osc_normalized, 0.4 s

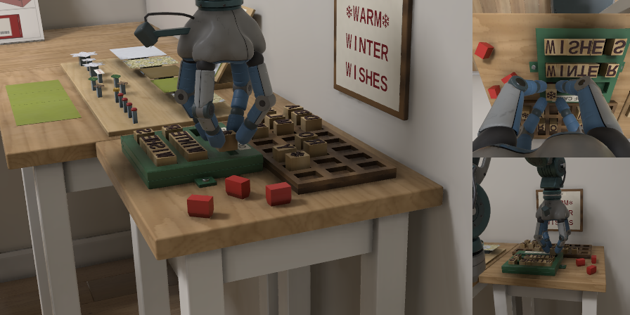R 516 -258 57, 0 0 -100, 76 65 0, 30, tips 0 -24 157, 24 0 158, 0 25 158, -25 0 158. Base. Camera 155 -1108 337, 38 86 -33, 91 -41 -4

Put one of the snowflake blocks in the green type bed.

[-0.002, 0.002, -0.011, -0.004, -0.003, -0.001, 0.65, 0.000, 0.000, 0.000, 0.000, 0.000, 0.000, 0.000, 0.000, 0.000, 0.006, 0.000, -0.004, 0.000, 0.000, 0.000]
